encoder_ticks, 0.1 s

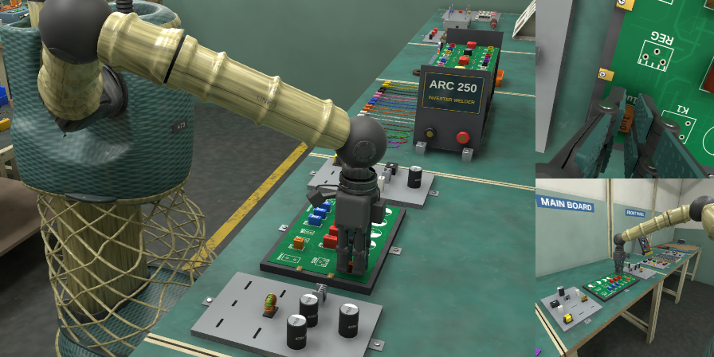R joints 130 36 34 91 -55 -65 23, 818 -308 28, 0 0 -100, -13 99 0, 11. Torso joints 453. Base. Camera 1155 -1192 639, -45 78 -43, 87 50 0
3527,2455,2440,3078,1420,1308,2313,11,453,0,0,2048

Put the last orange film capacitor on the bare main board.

3526,2455,2439,3078,1420,1309,2313,37,453,0,0,2048
